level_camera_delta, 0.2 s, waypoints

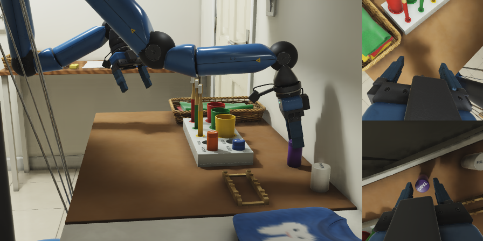R 302 371 1134, 22 98 -1, -7 0 -100, 55. L -152 306 1517, 40 82 -41, -71 -1 -70, 94. Base. Camera 447, 0 27 96, 100 0 0

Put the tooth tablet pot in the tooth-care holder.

R501519500500500499500 L500500500 B500500500
